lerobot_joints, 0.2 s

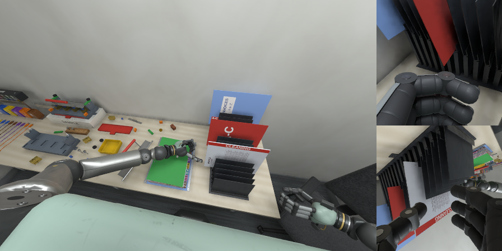R joints -12 95 -64 101 34 47 -23, 324 -389 175, 47 80 -37, -80 56 22, 32, tips 0 -26 145, 23 24 146, 0 24 146, -23 24 147. L joints 27 46 -72 97 1 4 116, 533 33 125, 53 -78 -33, -84 -46 -27, 55, tips 0 94 133, 23 22 98, 0 22 98, -23 22 98. Torso joints 855. Base. Head 10 50. Camera 129 12 797, 63 11 -77, 17 -98 0
{"right_j1.pos": -11.8, "right_j2.pos": 94.6, "right_j3.pos": -63.6, "right_j4.pos": 100.6, "right_j5.pos": 34.4, "right_j6.pos": 46.8, "right_j7.pos": -22.6, "right_grip.pos": 25, "right_thumb_x.pos": 0.0, "right_thumb_y.pos": -26.0, "right_thumb_z.pos": 144.8, "right_index_x.pos": 23.0, "right_index_y.pos": 23.8, "right_index_z.pos": 146.4, "right_middle_x.pos": 0.0, "right_middle_y.pos": 23.7, "right_middle_z.pos": 146.3, "right_ring_x.pos": -23.0, "right_ring_y.pos": 23.5, "right_ring_z.pos": 146.7, "left_j1.pos": 26.9, "left_j2.pos": 45.7, "left_j3.pos": -71.6, "left_j4.pos": 97.1, "left_j5.pos": 1.0, "left_j6.pos": 3.6, "left_j7.pos": 115.7, "left_grip.pos": 43, "left_thumb_x.pos": 0.0, "left_thumb_y.pos": 94.2, "left_thumb_z.pos": 133.0, "left_index_x.pos": 23.0, "left_index_y.pos": 21.6, "left_index_z.pos": 97.5, "left_middle_x.pos": 0.0, "left_middle_y.pos": 21.7, "left_middle_z.pos": 97.8, "left_ring_x.pos": -23.0, "left_ring_y.pos": 21.7, "left_ring_z.pos": 97.8, "t1.pos": 855.1, "forward.pos": 0.0, "left.pos": 0.0, "turn_left.pos": 0.0, "pan.pos": 10.1, "tilt.pos": 50.0}

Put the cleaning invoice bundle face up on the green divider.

{"right_j1.pos": -8.6, "right_j2.pos": 94.3, "right_j3.pos": -57.1, "right_j4.pos": 97.2, "right_j5.pos": 23.2, "right_j6.pos": 49.9, "right_j7.pos": -28.0, "right_grip.pos": 26, "right_thumb_x.pos": 0.0, "right_thumb_y.pos": -26.7, "right_thumb_z.pos": 144.9, "right_index_x.pos": 23.0, "right_index_y.pos": 23.4, "right_index_z.pos": 146.5, "right_middle_x.pos": 0.0, "right_middle_y.pos": 23.4, "right_middle_z.pos": 146.4, "right_ring_x.pos": -23.0, "right_ring_y.pos": 23.9, "right_ring_z.pos": 146.8, "left_j1.pos": 26.9, "left_j2.pos": 45.8, "left_j3.pos": -71.5, "left_j4.pos": 97.1, "left_j5.pos": 0.9, "left_j6.pos": 3.7, "left_j7.pos": 115.7, "left_grip.pos": 44, "left_thumb_x.pos": 0.0, "left_thumb_y.pos": 94.0, "left_thumb_z.pos": 133.2, "left_index_x.pos": 23.0, "left_index_y.pos": 21.6, "left_index_z.pos": 98.1, "left_middle_x.pos": 0.0, "left_middle_y.pos": 21.7, "left_middle_z.pos": 98.3, "left_ring_x.pos": -23.0, "left_ring_y.pos": 21.7, "left_ring_z.pos": 98.3, "t1.pos": 855.1, "forward.pos": 0.0, "left.pos": 0.0, "turn_left.pos": 0.0, "pan.pos": 10.1, "tilt.pos": 50.0}
